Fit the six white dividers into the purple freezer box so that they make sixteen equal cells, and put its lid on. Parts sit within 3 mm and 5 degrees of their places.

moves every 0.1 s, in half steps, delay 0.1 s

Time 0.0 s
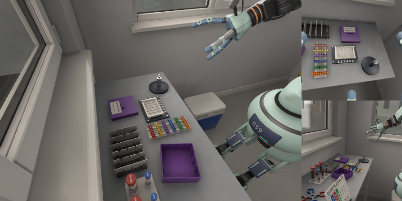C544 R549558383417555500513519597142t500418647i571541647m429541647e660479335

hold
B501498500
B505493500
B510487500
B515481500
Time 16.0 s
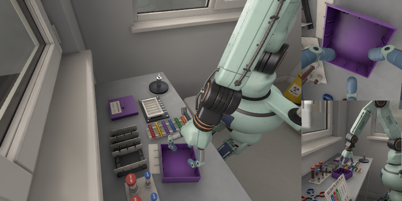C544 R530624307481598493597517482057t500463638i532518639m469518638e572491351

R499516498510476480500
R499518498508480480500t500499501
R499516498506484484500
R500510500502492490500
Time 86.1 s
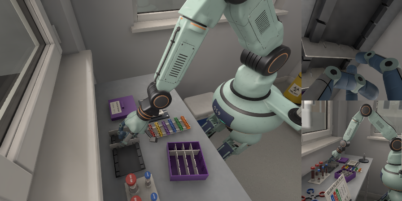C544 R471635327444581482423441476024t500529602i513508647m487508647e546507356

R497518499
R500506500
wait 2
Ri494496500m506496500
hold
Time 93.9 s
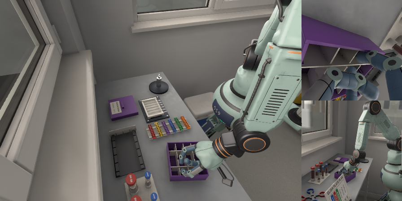C544 R531638302441581498419441497027t500528601i516509646m484509646e572504328

Ri497499501
Rt500500501i499500499
hold
hold
R500474500
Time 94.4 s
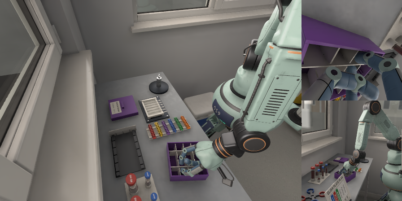C544 R531638302441581498419441497023t500528602i512507647m486507646e572504328

R496450502i501500500
R479444517500496509500
R457452534499492516500
R436474547500490518500
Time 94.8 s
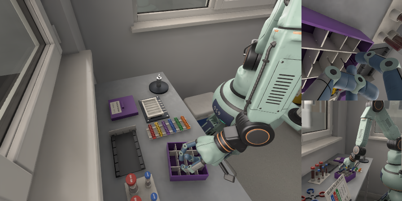C544 R530631303440580498420440497024t500529602i513508646m486507646e574498334

R424492555499490516500
R421500556498490514500
R420500559499490512500
R420500559499492507500
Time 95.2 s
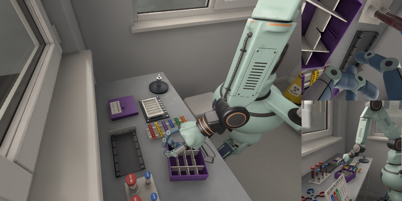C544 R513626315430571492429430491024t500528602i513507647m486508646e567497342

R422500558499492503500
R421500556501490497500
R417500558502490495500
R419500557502490490500
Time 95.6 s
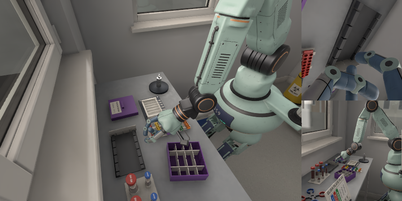C544 R494626327430570486431429486024t500529602i513507647m486507646e558499352

R419500557503490488500
R421498556504490485500
R427502551506492484500
R451514537505494488500
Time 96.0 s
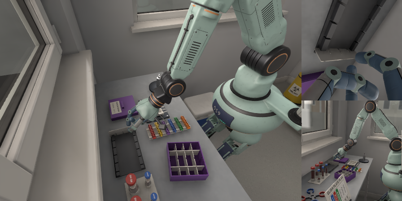C544 R479626338436575483427434481024t500528602i513507647m486507646e551500363

R476526519503496492500
R491518504
hold
R502500499500500500500
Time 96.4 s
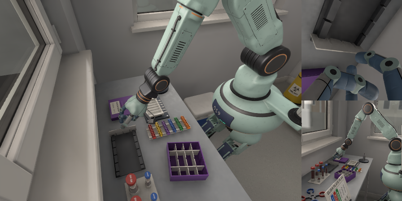C544 R470630345444581482423441476024t500528602i513507647m486507646e546504366

hold
R497502499
R483516493
R470530488
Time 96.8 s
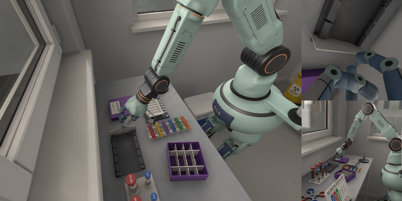C544 R470630344444581482423441476024t500529602i513507647m486507646e546504366

R476536492502498499500
R487532495
R495518498
R500506500
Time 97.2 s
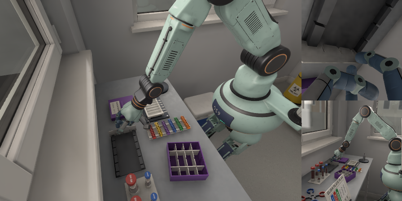C544 R465637343445581482423442475024t500528602i513507647m486507646e541510364

hold
hold
Ri494497500m507497500
hold
Ri494497500m506497500
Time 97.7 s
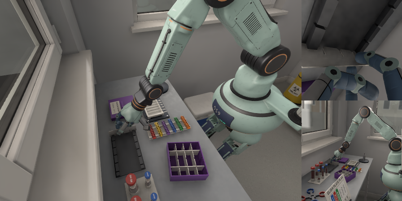C544 R465638343444581482423442475024t500529602i513507647m486507647e540511364

hold
hold
Ri497498499m503498499
Ri496498498
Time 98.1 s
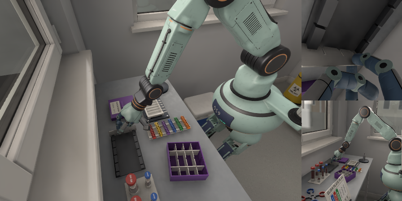C544 R465638343444581482423442475016t500528602i508505647m492505647e540511364

Rm504497498
Ri495498498m505498498
Rm506498497
Ri495499498m506499497
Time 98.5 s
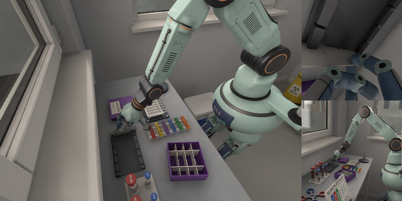C544 R465638343444581482423442475014t500528602i507503647m493503647e540511364

hold
R500496500
R500474500
R500446500
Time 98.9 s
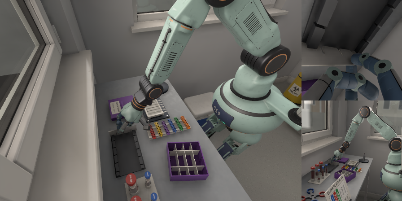C544 R465637343444581482423442475014t500528602i507503647m493503647e540510364

R504424498498502505500
R513414494495506509500
R538422482495506513500
R566438470496508515500
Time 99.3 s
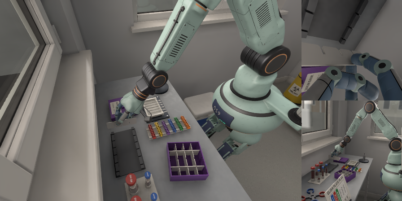C544 R467620342440578482425437478014t500529602i507503647m493503647e550500366

R584466461496508515500
R593490459495508513500
R597500457495508509500
R597502457498508505500
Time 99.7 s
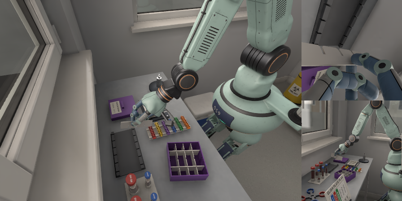C544 R486613334431570484431429485013t500528602i507503647m493503647e563492363

R597502457501510502500
R597500457501510497500
R597500457501508493500
R597500457501508488500
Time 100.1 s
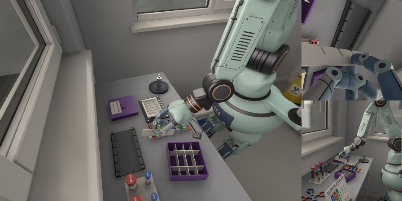C544 R505613326429570489431428489014t500529602i507503647m493503647e572489356

R595500458502508486500
R594498456500508482500
R591498458501510479500
R583500460501508479500
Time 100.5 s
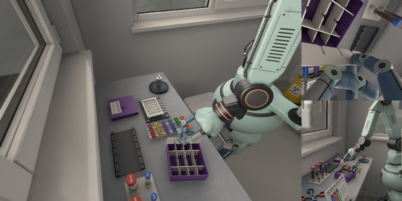C544 R530613316437578495423437493013t500528602i507503647m493503647e581486353

R560510468500506482500
R537518480499504485500
R515512490
hold
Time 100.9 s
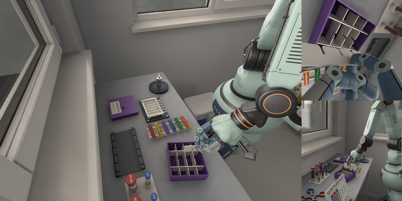C544 R542616310447584498416446496013t500528602i507503647m493503647e585485351

hold
hold
R484514499499500498500
R469526500
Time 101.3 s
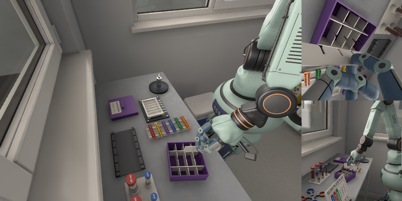C544 R542616310447585498415447496014t500529602i507503647m493503647e585486351

R460532500499500498500
R460532500498500496500
R466528499
R473522500
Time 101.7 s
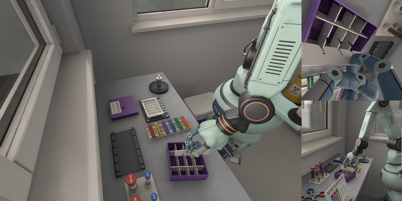C544 R533623310449586497414449497013t500528602i507503647m493503647e579489346

hold
R496502500
hold
hold
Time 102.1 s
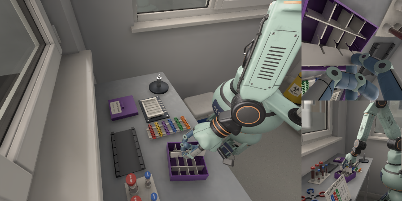C544 R530625310449586497414449497014t500529602i507503647m493503647e576492344

R498506501498498501500
R498512501
R498512501499500503500
R500508500499500507500
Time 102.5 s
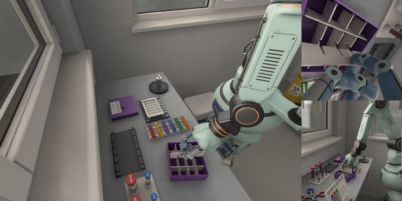C544 R530627310449586496414448496013t500528602i507503647m493503647e575492344

R503506501500500509500
R503508501500500509500
R502512499499500507500
R502518499
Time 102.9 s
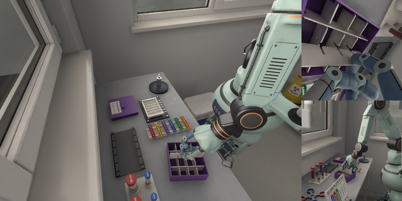C544 R530628310444582495418443497013t500528602i507503647m493503647e574494340

R502524499
R501528502
R501528502
R500526500
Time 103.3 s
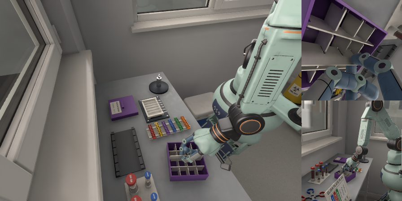C544 R530633310442581495419442497014t500529602i507503647m493503647e572498336

R500520500
R500514500
R500508500
hold
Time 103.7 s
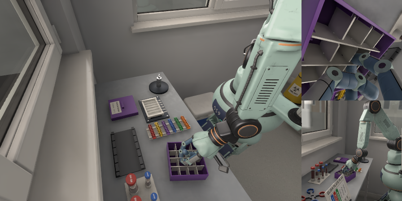C544 R530638310442581495419442497013t500528602i507503647m493503646e569502332

hold
Rt500500499i509505500m491505500
hold
Rt500500501i509505499m491505499
Rt500500501i507504500m492505500
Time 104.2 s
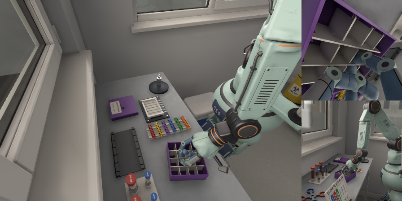C544 R530638310442581495419442497021t500529601i512506646m488506646e569502332

Ri503502500m497503500
Ri501501501m499501501
Rm501500501
Ri499500500
hold
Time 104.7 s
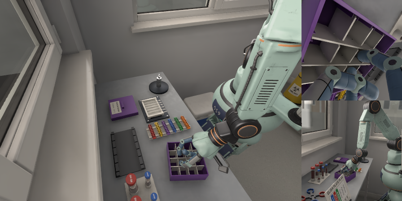C544 R530638310442581495419442497030t500529602i518509647m482510646e569502332

hold
R500472500
R497448504502504499500
R477448522504518503500
R454460542504530505500
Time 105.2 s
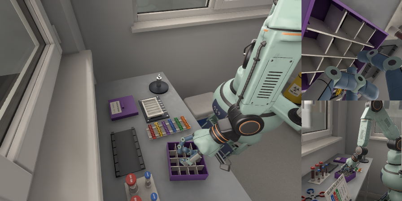C544 R530632310442582496418442497029t500528602i517509646m483510647e572498337

R437478558505536506500
R431494565505536506500
R429500568505538506500
R430500567506536508500
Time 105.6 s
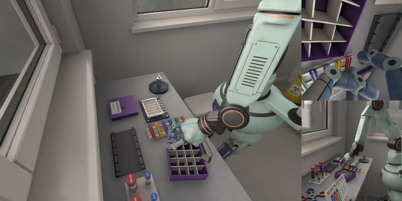C544 R518627323441579513422439516029t500529602i517509646m483510647e569496342

R430500567506536508500
R430500566505536506500
R428500566505536506500
R430500567506536508500
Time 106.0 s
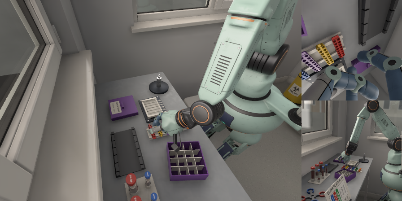C544 R504627336443576530431435532029t500529602i517509646m483510647e561500345

R430500567506536508500
R429500568506536508500
R426500567506534508500
R428500566505534506500
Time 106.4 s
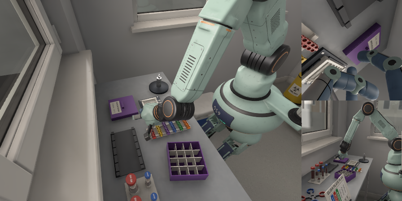C544 R489627352450572548445431546029t500529602i517509646m483510647e551506348

R427500569505536506500
R427500569506536508500
R430500567506534508500
R433502564505532506500
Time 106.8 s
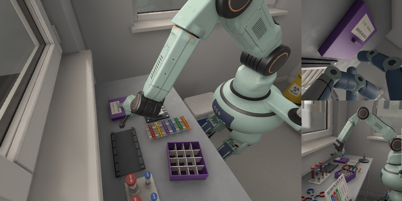C544 R471627369464568565464426558029t500529602i517509646m483510647e541515352

R453514545504526507500
R476526523503516505500
R489520510504508503500
hold
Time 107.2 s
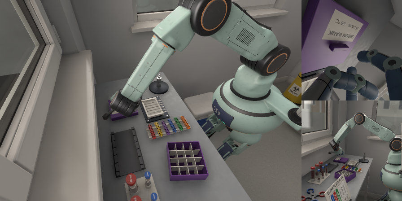C544 R461630379476565572479424561029t500529602i517509646m483510647e532526355

hold
hold
hold
R503514505498498501500
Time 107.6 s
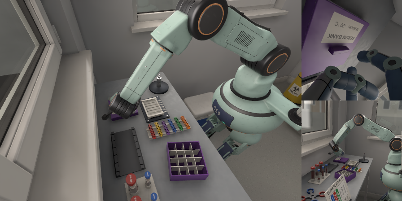C544 R461631380476564573480423561029t500529602i517509646m483510647e532527355

R504528513
R506536517
R505538515
R503534512499498498500
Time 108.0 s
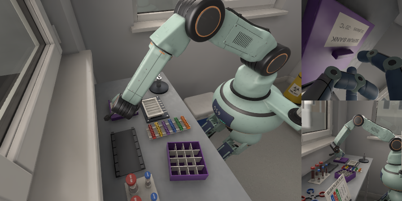C544 R462636382475564573480423561029t500528602i517509646m483510647e530529355

R501524506
R499512503
R500504500
R500500500
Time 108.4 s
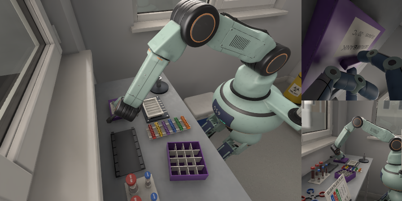C544 R462641383475565572479424561029t500529602i517509646m483510647e529532356

hold
Ri492496500m508495500
hold
hold
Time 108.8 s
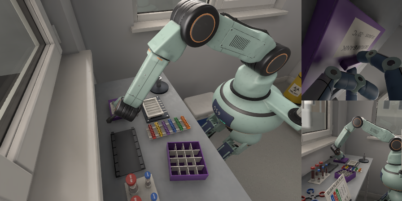C544 R462641383475565572479424561025t500529602i514508647m486508647e528532356

Ri495498499m504498499
Ri493496498m506497498
Ri490495497m509497496
Ri488495496m511496495
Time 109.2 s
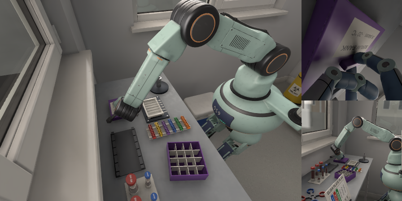C544 R462641383475565572479424561019t500528602i511505648m489505648e529532356

Ri487495495m514496494
Ri486495493m516496493
Ri486495492m518496491
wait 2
R502486499500494500500
R504466498500486500500
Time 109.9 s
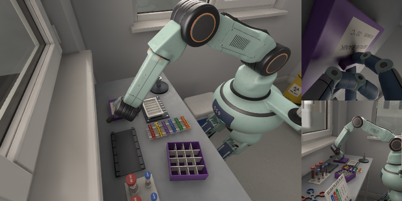C544 R462641383475565572479424561018t500529602i510504648m489504647e529532356

R506450495499476498500
R511446490499468498500
R514442487499464498500
R516444483499464498500
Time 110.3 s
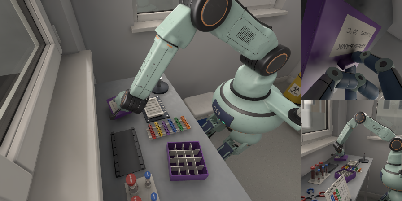C544 R463631382464565567469424557018t500529602i511502647m490503647e535521357

R517448480499464498500
R519454480501464497500
R521462479501464497500
R520468477499462498500
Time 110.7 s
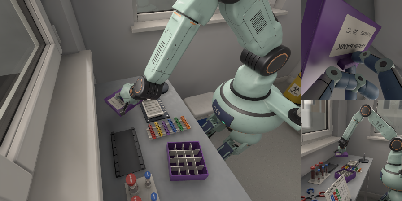C544 R466620378447566554453424546018t500529602i511502647m490503647e545506360

R521478474499462498500
R523486473501464497500
R524494473502462499500
R524500473500462500500
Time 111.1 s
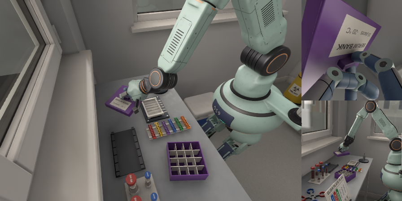C544 R470614372435566537441425530017t500529602i511502647m490503647e553498363

R526500472499464498500
R527500469501464497500
R528500466501462497500
R529502468501462497500
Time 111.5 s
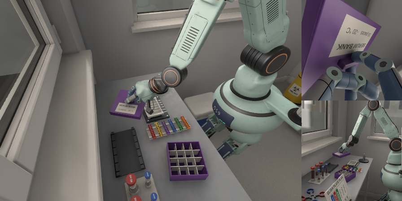C544 R475614366428566520435425514018t500529602i511502647m490503647e558494365

R529500468499462498500
R528500466499462498500
R530500465502462499500
R532500465502462499500
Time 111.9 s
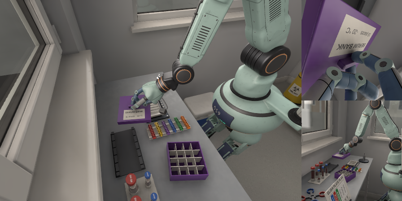C544 R482614357426567497433426493017t500528602i511502647m490503647e561492368

R533500464500462500500
R533500464500462500500
R533500464501462497500
R534500461501462497500
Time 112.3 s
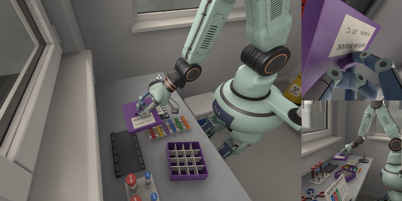C544 R489614348430567477438426473017t500529602i511502647m490503647e563491369

R537500462500462500500
R539500461500462500500
R539500461502462499500
R541500460502460499500
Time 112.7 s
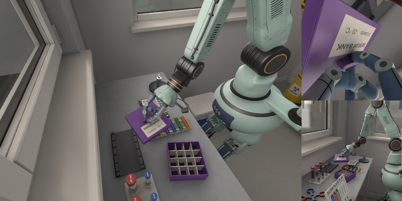C544 R498614339440568459448427456018t500529602i511502647m490503647e564490371

R541500460500460500500
R541498460500462500500
R543500461500462500500
R545500460500462500500
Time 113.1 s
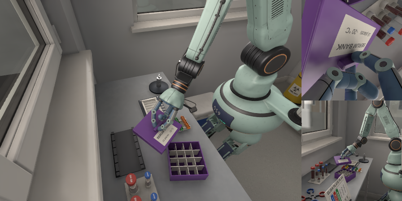C544 R507614330454569444463428442017t500529602i511502647m490503647e565489371

R546500458500462500500
R546500458500462500500
R549500458502462499500
R549500458502462499500
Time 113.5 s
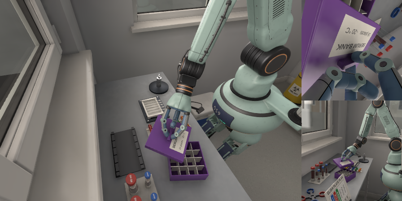C544 R518614320472569433481428433017t500529602i511502647m490503647e565489369

R549498458500462500500
R548500461500464500500
R541506466500470500500
R530510474500478500500
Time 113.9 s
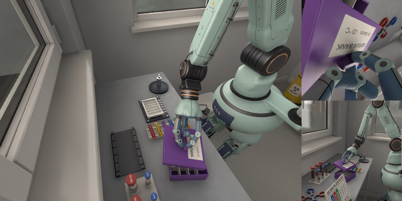C544 R530614311491570429501429430017t500528602i511502647m490503647e565490367

R515508486500488500500
hold
hold
hold
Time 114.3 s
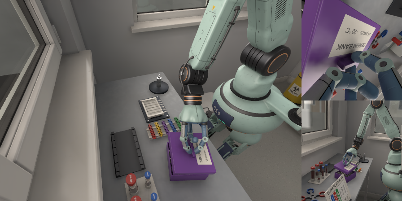C544 R534616307498570429509429430017t500529602i511502647m490503647e564491365

R499516503497502495500
R501534502497502488500
R501538502498502487500
R501534502499502489500
